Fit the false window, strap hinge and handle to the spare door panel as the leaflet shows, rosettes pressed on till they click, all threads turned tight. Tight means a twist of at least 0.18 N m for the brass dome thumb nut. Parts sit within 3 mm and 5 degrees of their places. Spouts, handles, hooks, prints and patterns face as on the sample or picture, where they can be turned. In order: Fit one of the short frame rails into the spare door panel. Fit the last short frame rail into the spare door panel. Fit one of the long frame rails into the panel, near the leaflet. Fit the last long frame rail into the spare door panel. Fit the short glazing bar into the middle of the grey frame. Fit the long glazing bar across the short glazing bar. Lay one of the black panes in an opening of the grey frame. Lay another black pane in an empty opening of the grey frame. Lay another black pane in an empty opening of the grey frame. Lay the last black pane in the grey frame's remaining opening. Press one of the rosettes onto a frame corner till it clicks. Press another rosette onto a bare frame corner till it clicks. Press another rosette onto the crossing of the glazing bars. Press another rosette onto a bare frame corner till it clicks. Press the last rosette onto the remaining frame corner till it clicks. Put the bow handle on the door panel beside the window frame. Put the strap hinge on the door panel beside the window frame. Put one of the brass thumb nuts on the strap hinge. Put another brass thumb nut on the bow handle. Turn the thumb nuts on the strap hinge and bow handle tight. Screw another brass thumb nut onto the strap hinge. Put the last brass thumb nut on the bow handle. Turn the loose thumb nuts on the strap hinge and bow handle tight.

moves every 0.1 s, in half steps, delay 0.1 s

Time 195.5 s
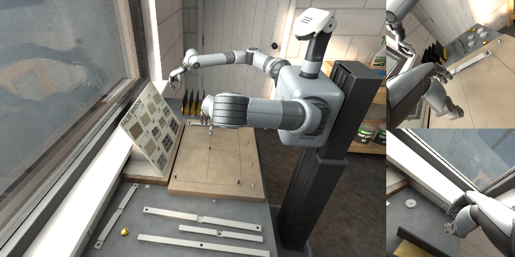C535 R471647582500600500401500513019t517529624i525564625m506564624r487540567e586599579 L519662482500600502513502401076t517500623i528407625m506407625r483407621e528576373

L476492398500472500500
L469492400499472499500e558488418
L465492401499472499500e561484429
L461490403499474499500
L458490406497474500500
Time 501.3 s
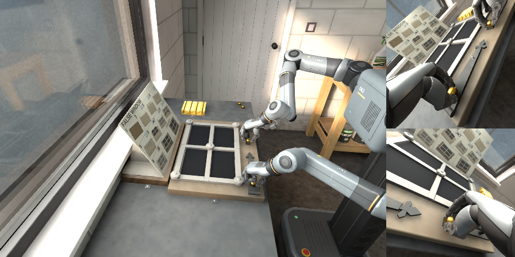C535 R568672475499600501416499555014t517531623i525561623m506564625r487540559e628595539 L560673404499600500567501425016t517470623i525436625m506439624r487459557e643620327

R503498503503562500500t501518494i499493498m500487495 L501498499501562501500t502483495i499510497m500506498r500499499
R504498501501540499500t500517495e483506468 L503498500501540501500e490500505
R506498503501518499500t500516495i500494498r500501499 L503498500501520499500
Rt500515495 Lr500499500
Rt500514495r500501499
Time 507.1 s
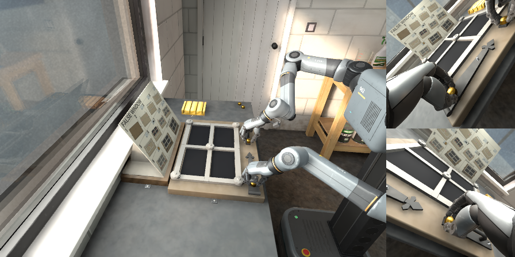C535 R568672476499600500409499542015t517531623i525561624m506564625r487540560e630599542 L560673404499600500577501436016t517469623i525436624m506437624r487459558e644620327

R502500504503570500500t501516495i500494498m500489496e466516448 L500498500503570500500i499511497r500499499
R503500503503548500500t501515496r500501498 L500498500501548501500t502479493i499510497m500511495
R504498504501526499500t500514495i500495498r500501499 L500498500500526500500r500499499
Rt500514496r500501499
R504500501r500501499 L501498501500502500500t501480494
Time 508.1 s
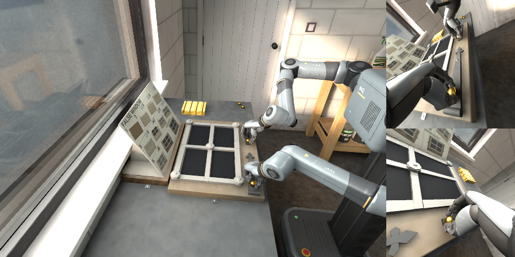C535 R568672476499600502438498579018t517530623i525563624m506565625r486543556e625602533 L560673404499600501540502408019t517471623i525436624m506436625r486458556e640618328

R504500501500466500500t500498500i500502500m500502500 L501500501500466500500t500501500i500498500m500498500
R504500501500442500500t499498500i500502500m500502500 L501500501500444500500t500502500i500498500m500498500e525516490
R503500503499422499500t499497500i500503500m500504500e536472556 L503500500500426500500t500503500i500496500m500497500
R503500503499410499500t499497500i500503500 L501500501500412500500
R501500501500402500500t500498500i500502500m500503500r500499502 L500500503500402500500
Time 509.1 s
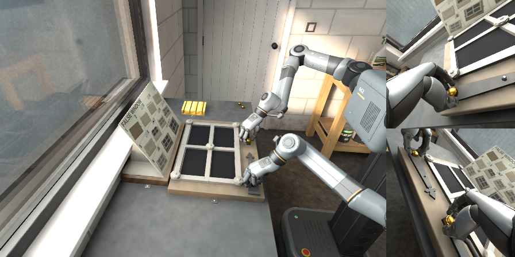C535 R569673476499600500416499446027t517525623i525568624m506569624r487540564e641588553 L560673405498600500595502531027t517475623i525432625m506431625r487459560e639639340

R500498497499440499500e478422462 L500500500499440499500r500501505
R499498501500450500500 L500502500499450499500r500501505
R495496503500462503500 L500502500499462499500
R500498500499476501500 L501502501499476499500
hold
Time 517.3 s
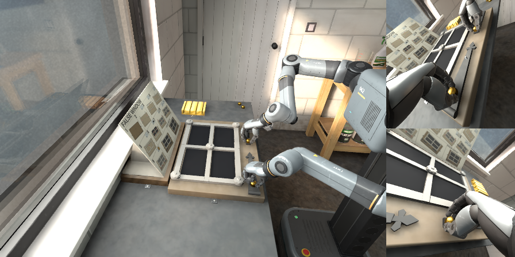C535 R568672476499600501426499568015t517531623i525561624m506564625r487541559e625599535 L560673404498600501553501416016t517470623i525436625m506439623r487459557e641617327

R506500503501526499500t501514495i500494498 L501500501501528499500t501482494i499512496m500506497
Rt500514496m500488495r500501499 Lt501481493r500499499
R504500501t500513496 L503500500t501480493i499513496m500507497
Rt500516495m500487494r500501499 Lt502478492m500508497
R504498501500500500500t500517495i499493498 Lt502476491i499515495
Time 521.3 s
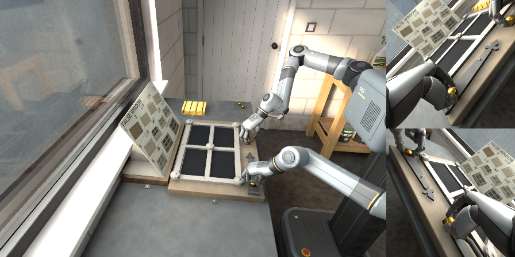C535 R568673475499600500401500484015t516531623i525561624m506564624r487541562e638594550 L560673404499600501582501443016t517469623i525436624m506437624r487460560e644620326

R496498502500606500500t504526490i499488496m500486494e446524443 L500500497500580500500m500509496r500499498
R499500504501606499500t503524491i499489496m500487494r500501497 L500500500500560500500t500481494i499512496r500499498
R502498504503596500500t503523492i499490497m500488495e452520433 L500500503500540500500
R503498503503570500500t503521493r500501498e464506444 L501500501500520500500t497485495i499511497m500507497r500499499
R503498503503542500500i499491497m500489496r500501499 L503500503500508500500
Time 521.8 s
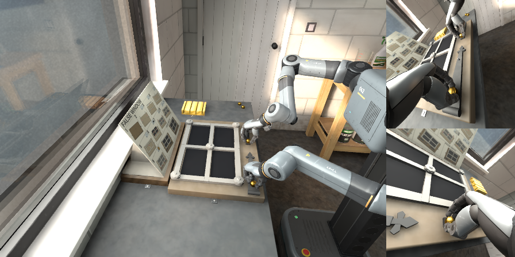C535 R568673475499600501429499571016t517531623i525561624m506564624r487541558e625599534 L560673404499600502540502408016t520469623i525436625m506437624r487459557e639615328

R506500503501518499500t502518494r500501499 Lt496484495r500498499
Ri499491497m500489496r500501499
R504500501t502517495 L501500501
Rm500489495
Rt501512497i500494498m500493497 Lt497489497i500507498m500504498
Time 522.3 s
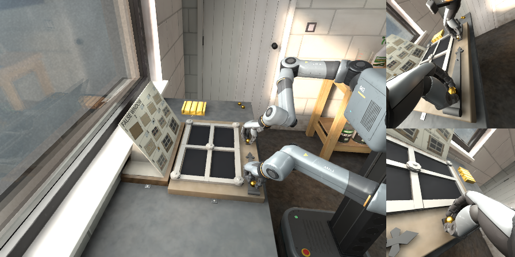C535 R568672476499600502439498580016t517530623i525562624m506564624r486543556e624600532 L560673404500600501539501408016t519470623i525436625m506437624r486457556e639615328

R504500501500496500500t500503499i500499499m500498499 L501500501501498501500t499497500i500502500m500501500
R504500501500490500500t500500499i500501500m500501500 L501500501501492501500t500501500i500499500m500499500
R504500501500476500500t500499500i500501500m500501500 L501500501499478501500t500501500i500498500m500498500
R503500503499458499500t500498500i500501500m500502500e516480530 L503502500500460500500t500501500i500498500m500498500e516506491
R503500503499436499500t499498500i500502500m500502500 L503502500500436500500t500502500i500497500m500497500e532546494
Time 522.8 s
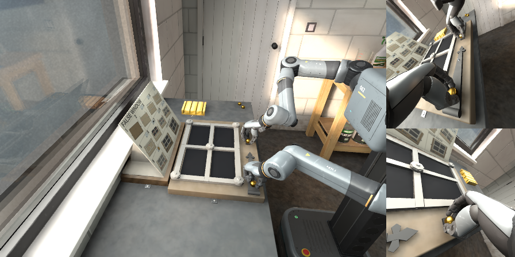C535 R568672476499600502430498571020t518528623i525564624m506566625r486543556e626598536 L560673404499600501550501413021t519472624i525435625m506435624r486457556e641615327

R501500501500422500500t499497500i500503500m500503500 L501502501500418500500t501503500i500496500m500497500e534572504
R501498501500416500500 L500502500500410500500t501504500
R501500501500412500500i500502500r500498504e545478551 L500500500499406501500t501503499m500498500
R501502501497412500500i500502500r500499505 L497502500500406503500t500501500
R500500500497418500500r500500506 L497502500500412503500t499500500r500501503
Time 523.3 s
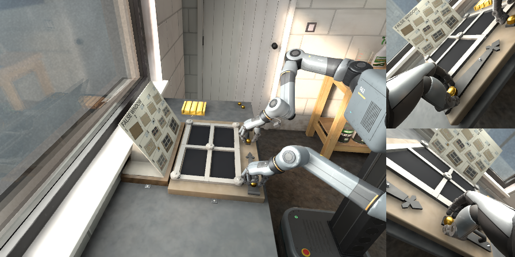C535 R568672476499600501400499504027t517525623i525568624m506569625r487542558e637592550 L561673404499600500597501475028t519476624i526431625m506432624r486457556e645633332

R501500501499436501500r500499506 L499500501500432500500r500501505
R501498501499458501500r500499505e513480509 L500498500500456500500t498499500m500499500r500501505
R501500501500480500500 L500500500499480499500r500501505
R500500500500494500500r500500502 L501500499497494500500t499500500r500501505
Lr500501504
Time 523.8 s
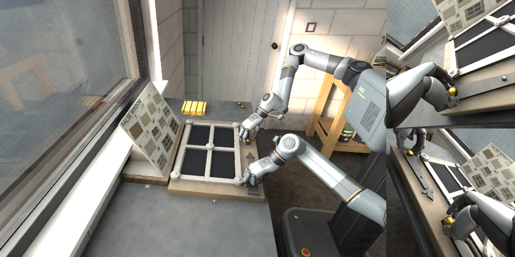C535 R568672476498600501407498462027t517525623i526569624m506569625r487541566e640589552 L560673404498600500598502520028t517475624i526430625m506431624r487458562e641640339

R500500500 L501500501500500500500r500501503
Rt500502500i500497500m500496500 Lt499496500i500505500m500503501r500501502
R500500500500502500500t500504500i500496500m500495500 Lt499491500i499507500m500508501
R500500500500504500500i500496500m500495500 L499500499500502500500t500495500i499507500m500510500
R501500499500506500500t500499500i500495500m500495500 L500500500500504500500t500495499i500502499m500506499
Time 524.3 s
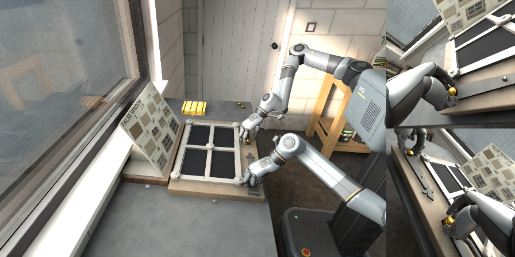C535 R568673476498600500407498463022t517527623i525566625m506565625r487541567e640589552 L560673404498600499598502520020t516471624i525434625m506436625r487460567e641640339

R501500499500510500500t501502499i500499499m500498499 L500500500500504500500t501492498i499506498m500503498
R500500500500520500500t502515496i500494498m500493497r500500498 L500500500500506500500t502479493i499512496m500507496r500500497
R500500500500534500500t503527491i499490496m500488494r500500497 L500500500500510500500t503470488i499517494m500512494
R500500500500556500500t503527491i499489497m500487494 L500498500500522500500r500500497
R499498499501576499500t503526490i499489496m500486493r500500497e464514468 L500498500500534500500t504470488i499518494m500512494r500500497
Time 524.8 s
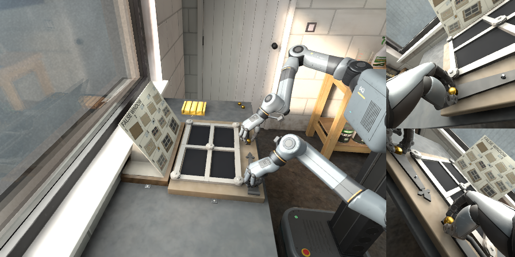C535 R568673476498600500401498485016t517530623i525562623m506564624r487541564e638593551 L560673404498600499599502512015t516469623i525436625m506439624r487460564e643638337

R499498499501584499500t503528489i499488496m500485493r500500497 L500500500500538500500t504468486i498520493m500513494r500500497
R499500499500586500500 L500500500500538500500r500500497
R499498499500586500500t503527489r500500497e453518442 L500498500500540500500r500500497
R500498500501580499500t503526490i499489496 L499500501500540500500t501468486
R500498500503564500500t503524491m500486494r500500497 L500500503500540500500r500499497
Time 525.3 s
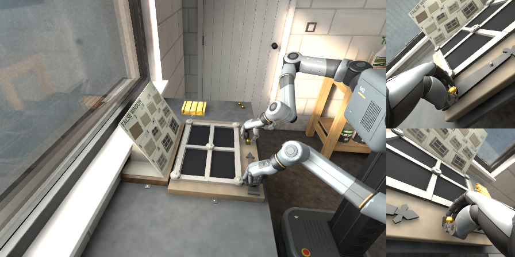C535 R568672476499600501420499560015t517531623i525561623m506564624r487541560e626598537 L560673404498600500597502476015t519469623i525435625m506440624r487460560e646632330

R501498499501542499500t503523491i499490496r500501497 L500498503500538500500
R503498500500520500500t503522492i499491497m500487494 L500500503499538499500
R503498500500506500500t503521492 L502500504500540500500t498469487m500511495r500499499
Rt502520493r500501499 L502500504500540500500
L502500504500540500500
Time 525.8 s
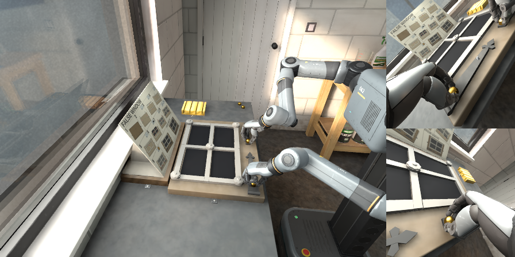C535 R568672476499600502440498580016t517531623i525562624m506564624r487542557e624600533 L560673404498600501583502444014t521469623i525435625m506441624r487458557e646624327

L503500505500542500500t496470487i498520493m500509495r500499499
L503500505500540500500
L505500507501542499500t494471487i498519493
L505500507500542497500t493472488
R501498499t502521492 L505500507499542499500
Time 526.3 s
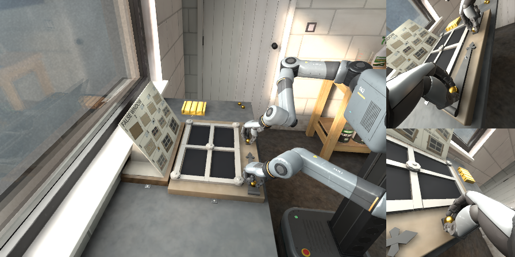C535 R568672476499600502440498580016t517531623i525562624m506564624r486542556e624600533 L560673403498600502557502418014t523468623i525434625m506442624r486457556e642620327

L507500507500538500500t491472488m500507496
L507500507500524500500
Rt502522492i499489496m500486494
Lt503477491m500504497
Lt511477491i498519494m500508495
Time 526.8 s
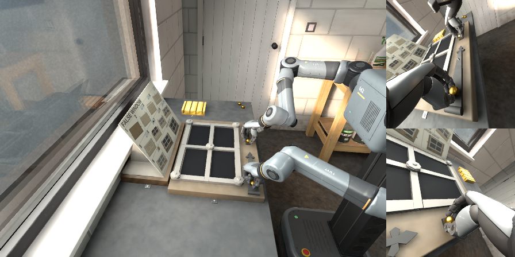C535 R568673476500600502439498580016t517531623i525562623m506564624r486542556e624600533 L559673404498600502539503408004t506460620i525436625m506445622r486457556e640620329

Rt502516495i500493498m500490496 Lt513482494m500507497
Rt502514495i500494498 L512500505500502497500m500506498
hold
R504496501 Lt511483495i499517495
Rt502517495i499493498m500489496 Lt511486496i499516496m500503499
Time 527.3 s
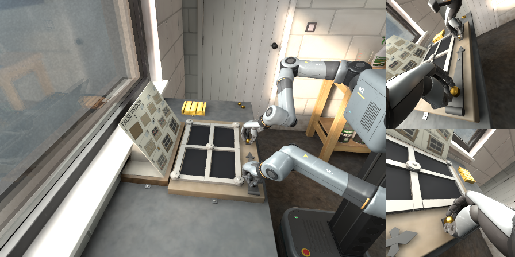C535 R568672476500600502439499579016t517530622i525562623m506564624r486542556e624600533 L558673404498600502539502408002t508461621i525436626m506447622r486457556e640620329

Rt502518494 Lt510489497i499514496m500501499
Ri499492497m500489495 Lt510492498i499512496m500500501
Lt507495499i499510497m500498501
R504496498500498500500t501508498i500496499m500495498 Lt507497500i499509497m500497501r500500501
R504496498500496500500t500499500i500501500m500500501 L513504504500498497500t505503501i500503498m500491501r500501505
R504496498500486500500i500501500m500501500 L514504502500486497500t504510502i500497499m500487502r500502508
R504496498500470500500t500498500i500502500m500501500 L514504502500470497500t504511502i501495499m500487502r500500507
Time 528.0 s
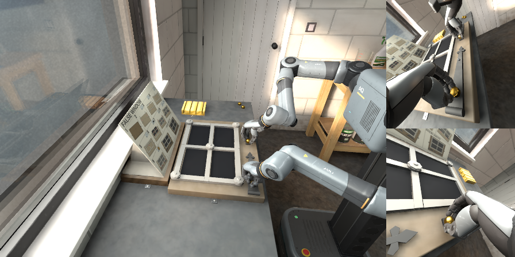C535 R568672476500600502435499576019t517529623i525563624m506566625r486542556e625599533 L559673404498600502542503409012t507466622i525436625m506439623r487458560e640620329

R504498501499450501500t500498500i500502500m500502499e522480536 L511504502500446497500t506511501i501494499r500501505e528524493
R504500501499428501500t500497500i500502500m500502499 L504502501499420499500t509508501i500496500r500501504e534544498
R501500501500414500500t500498500 L503502500500406500500t510506501i500499500
R500500500499410499500m500501500 L500500500500400500500t506502501
R500500500497408500500e550480553 L496500499500412500500t500499500
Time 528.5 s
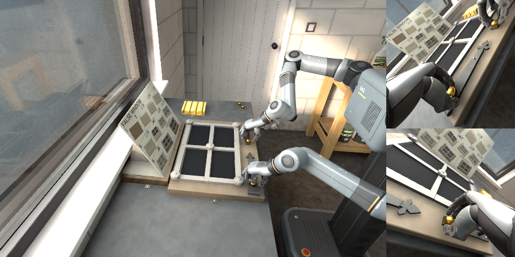C535 R568672475499600501402499518024t517526623i525566624m506569624r486542556e634594546 L561673404499600501592501461031t520479624i526431625m506432624r487460567e647630330

R500500500499408501500 L496500499499438501500t497497500
R500500503499420501500t500499500i500501500r500499504 L500500500499464501500
R500498503497444500500t500499501i500502501r500498506e518474513
R499498501497468500500r500498507 L500500500
Rr500499506
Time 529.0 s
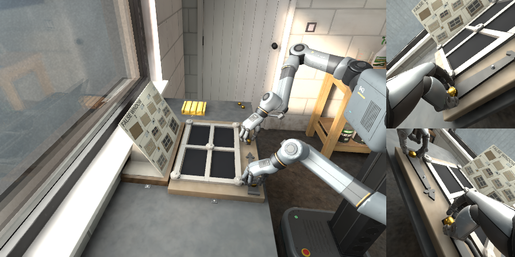C535 R568672476498600500410498456027t517525623i525568625m506569624r487541562e641588553 L560673405498600500600502490028t517476624i526431625m506431625r487460567e645636334

R500500500500498500500t500499500i500501500r500500504
R500500500r500500503
hold
hold
R500500500
R499502501
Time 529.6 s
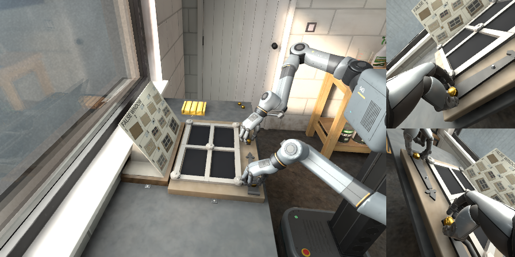C535 R568672476498600500411498455028t517524623i526569625m506569624r487540567e641588553 L560673404498600500600502490028t517476624i526431625m506431625r487460567e645636334

R499504501
R500502500
hold
hold
Rt500505500i499494500m500495500 Lt500494500i500505500m500506500
Rt500511500i499490500m500490500 Li499511500m500510500
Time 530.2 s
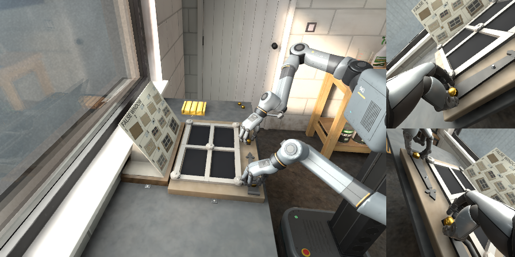C535 R568672476498600500411498455026t517525623i525568625m506568624r487540567e641588553 L560673404498600500600502490026t517475624i525432625m506432625r487460567e645636334

R500500500500502500500t501507499i500496499m500497499r500500499 L500500500500502500500m500505500
R500500500500504500500t502517495i500494498m500494497r500500497 L500500500500504500500t500498500i500501500m500501500
R500500500500506500500t504529488i499490495m500489493 L501502499500506500500t501486496i500504498m500505497r500500498
R499498499500510500500t504530487i499488495m500487494r500500497 L503502500500510500500t503474491i499510496m500511495r500500497
R497498497500522500500t504530488i499486495m500485494r500500497 L500500500501522499500i499511496
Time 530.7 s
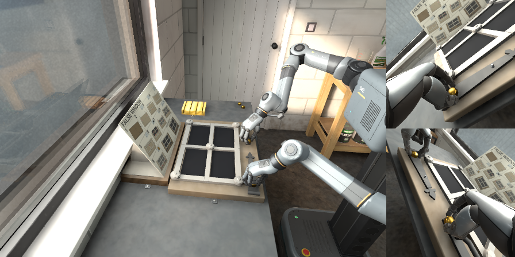C535 R569673476498600500408498460016t517531623i525562624m506564623r487540564e641589553 L560673404498600500599502485017t517470624i525436625m506437624r487460565e646635333

R497498497500534500500r500500497 L500500500501532499500t502475491i499513496m500512495r500500497
R497498497500538500500t503530488r500500497 L500500500500538500500t502473489i499515495m500514494r500500497
R499498499500538500500r500500497e485506487 L499500501500540500500t501470487i499517494m500515493r500500497
R499498499500538500500 L499500501500538500500t501468486i499518493m500515493r500500497
R497498500500540500500t505530487r500501498 L500500503500538500500r500500497
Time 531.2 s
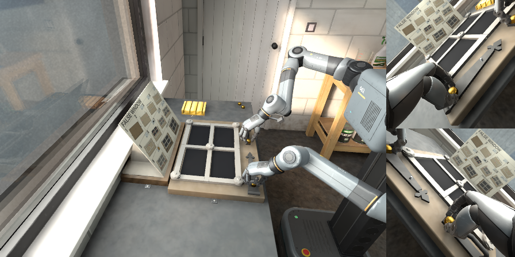C535 R568673476499600501400499493016t515531623i525561624m506564624r487540559e638592550 L560673404498600500588502453015t518469623i525435625m506440624r487460561e647629329

R497498500500540500500 L502498504500540500500i498519493m500512494
R499498501500538500500 L503498505500540500500r500499498
R499498501500538500500m500485493r500501499 L502500507500540500500
R499498501500540500500e477504474 L505500507501540499500
R499498501500540500500 L505500507501542499500t498469486i498522492m500509495r500499499
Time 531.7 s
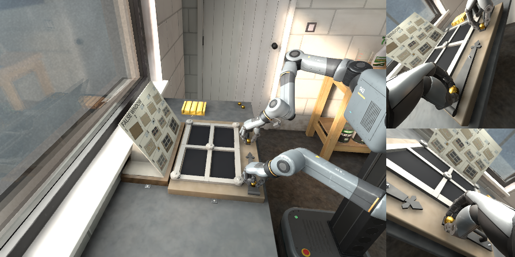C535 R568673476499600501404499529015t515531623i525561624m506564624r487542557e632595545 L560673403498600501567502425014t521468623i525433625m506442623r487459558e644623327

R499498501500538500500 L506500508500542500500
R501498501500538500500 L508498509500542500500
R501498501500540500500 L506498511500540497500t495470487m500507496r500499499
R501498501500540500500t506527489i499489496m500486493r500501499 L508498509500526497500
R501498501500540500500t505522492i499491497m500488495e478506467 L509498511t494470487
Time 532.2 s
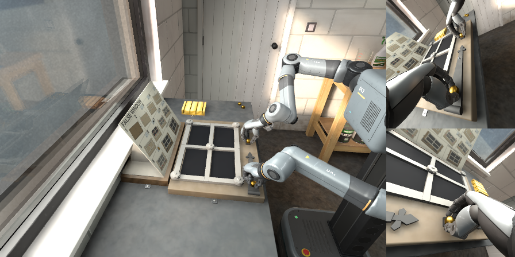C535 R568673476499600501421499562016t515531623i525562624m506564624r487542557e627598538 L559673403499600502540502408010t515466622i525434625m506446622r486457557e640621329

R503498503500538500500t506526490i499490496m500486494 Lt502473489m500503498
R501498501500536500500t506529488i499488496m500485493 L510498509500502500500
R501498501500522500500t506530488i499487496m500484493 Lt505475490m500502499
R503498503500508500500
R503498503t508530488
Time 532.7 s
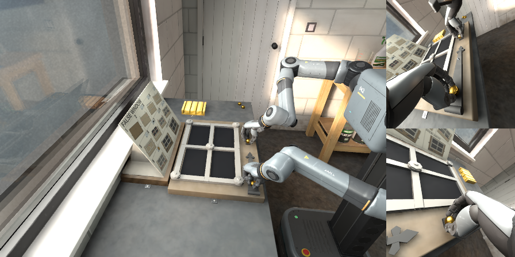C535 R568673475499600501439499579016t514531623i525562624m506565624r486543556e624600533 L559673403498600502539503408010t514466622i525434625m506445622r486457556e640621329

Ri499487495 Lt505476491i498521492m500501499
Lt505477491
hold
R504498504
R506496505
hold
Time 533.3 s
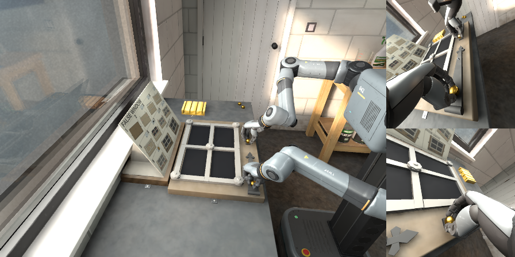C535 R568673476500600501439499579016t515531623i525562624m506564624r486543556e624600533 L559673403498600502539503408010t514466622i525434625m506445622r486457556e640621329

hold
R504496504500500500500t504517495i499493498m500491497 Lt503486496i499512497m500501500
R504496504500494500500t500502500i500499500m500499500 Lt500499500i500501500m500500499
R504496504500480500500t500499500i500501500m500501500 L512496508t500501500i500499500m500499500
R504498504500464500500t500499500i500502500m500502500 Lt500501500i500499500m500498500
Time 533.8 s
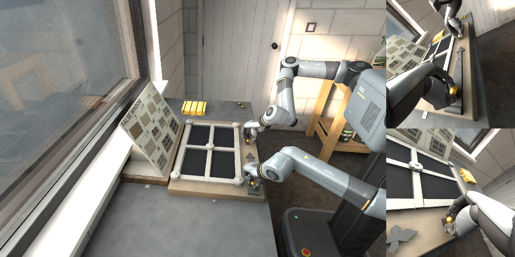C535 R568672476500600502433499574019t515529623i525563624m506565625r486543556e625599535 L559673403498600502539502408013t514468623i525432625m506445622r486457556e640621329

R504498504500440500500t500499499e524478543 Lt500501500i500498500m500497500
R506498503499418501500t500498500i500503500m500503500 L509492508t500502500i500498500m500496500
R506498503499408501500t500497500m500503500 L510480509t501508500i501493499m500486501r500501503
R504498504499406501500t500497500m500501500e550474555 L509464508t502508500i500495499m500484501r500502506
R503498503497406500500 L507460504i500498500m500486502r500503507
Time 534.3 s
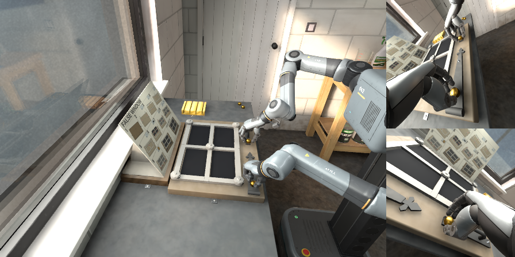C535 R568672476499600501401498510026t515525623i525566624m506569624r486543556e635593548 L560669405499600502538502408028t515475623i526427625m506433623r487458559e640620329

R503498500497410500500i500501500r500499503 L500462497499498499500i500503500m500496501r500501506
R501500499499430501500 L498474487499486499500t501501501r500500504
R499498499499454501500 L496482478500472500500r500500503
R500498500499476501500t501500500i500501500m500501500r500499504 L497490473500464500500
Rr500499505 L498492472500462500500
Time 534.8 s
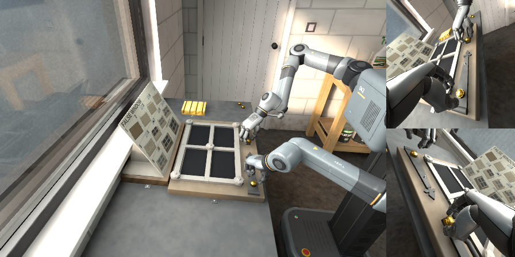C535 R568672476498600500411498455027t516525623i525567624m506568624r487542560e641589553 L560662400499600501554502416032t516477624i526429625m506429624r487460566e643615326

Ri500501500r500499505 L497496473500462500500
Ri500501500r500499504 L496498475500464500500
Rr500499503 L496498475500464500500
L497498473500464500500
Rr500500501 L497498473500464500500
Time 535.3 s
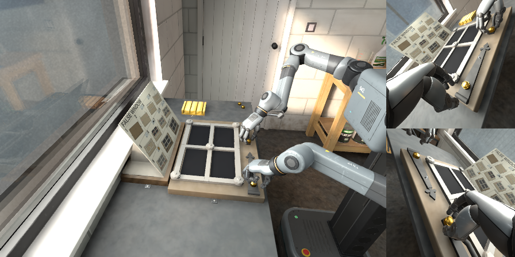C535 R568672476498600500411498455028t516525623i526569624m506569624r487540566e641589553 L559662393498600501580502440032t516477624i526429625m506429624r487460566e649612322

L497498473500464500500
L496498472499462499500
L497500473499462499500
L496500475500464500500
L497500473500464500500
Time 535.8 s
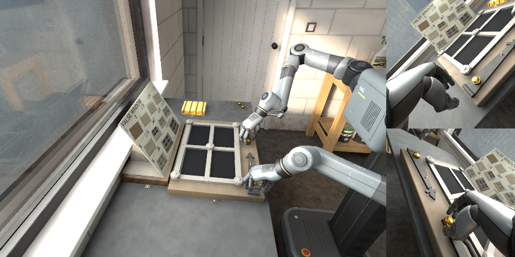C535 R568672476498600500411498455028t516525623i526569624m506569624r487540567e642589553 L558661386499600500596501472032t516477624i526429625m506429624r487460566e652612321

L497500473500464500500
L497502473500464500500
L497502473500464500500
L497502473500464500500
L496502475499462499500
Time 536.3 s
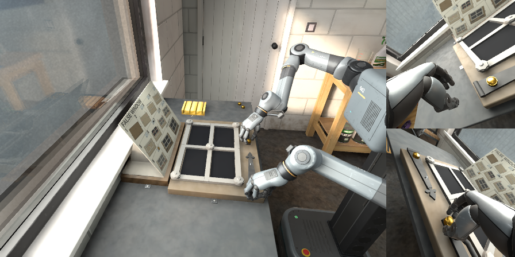C535 R568672476498600500411498455028t516525623i526569624m506569624r487540567e642589553 L557662378499600500600501506032t516477624i526429625m506429624r487460566e653615322

L496502475499462499500
L496502475500464500500
L497502473500464500500
L497502473500464500500e490508505
L497504473500464500500e486506506
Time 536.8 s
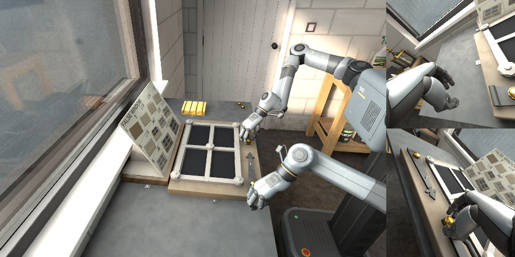C535 R568672476498600500411498455028t516525623i526569624m506569624r487540567e642589553 L556662371499600500591501541032t516477624i526429625m506429624r487460566e650619323

L497504473499464499500
L497504473499464499500
L496506475500464500500
L496508475500464500500
L497510476500466500500
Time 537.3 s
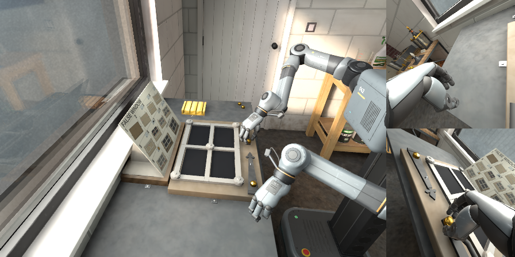C535 R568672476498600500411498455028t516525623i526569624m506569624r487540567e642589553 L555664363500600500571500570032t516477624i526429625m506429624r487460566e646623326

L497512479500472500500
L498508487500484500500
hold
hold
hold
hold
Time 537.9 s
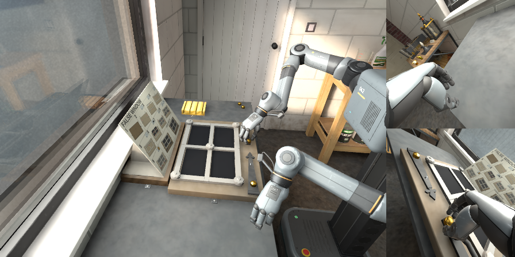C535 R568672476498600500411498455028t516525623i526569624m506569624r487540567e642589553 L554665360500600500561500579032t516477624i526429625m506429624r487460566e645625328

hold
R499502499501500499500
hold
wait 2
Rt501504500i500496500m500495500
R500500500500502500500t501510500i499490500m500490500
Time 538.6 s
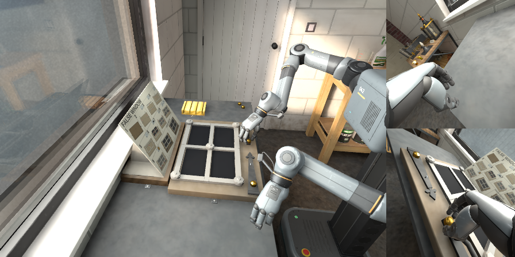C535 R568672476498600500411499455028t516525623i526569624m506569624r487540567e641589553 L554666360500600500561500579032t516477624i526429625m506429624r487460566e645625328

Rt501503500i500499500m500498500
R500500500500504500500t501512497i500496499m500497498r500500498e499496499
R500500500500506500500t503524491i499492496m500492494r500500497e499498499
R499500499500510500500t503530487i499487495m500487493e497502497
R497500497500522500500t503528489r500500497
